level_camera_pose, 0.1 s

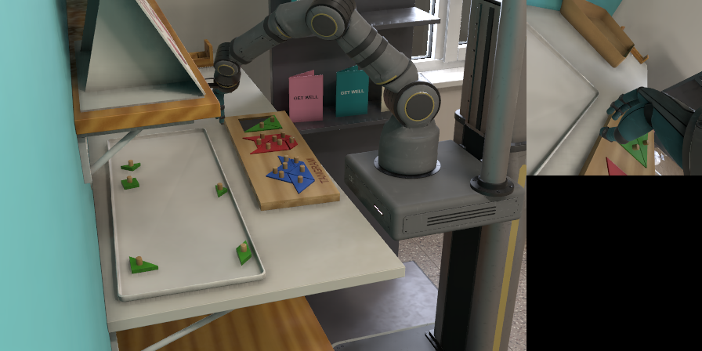R -131 659 1689, -1 100 1, -19 -1 98, 23, tips 13 21 105, 20 57 105, 5 57 105. Base. Camera 736, -1 44 90, 100 3 0
R467665672499600501481499598023t500500500i500500500m500500500 B500500500

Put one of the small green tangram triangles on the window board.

R447665658499600501443499582023t500499500m500499500
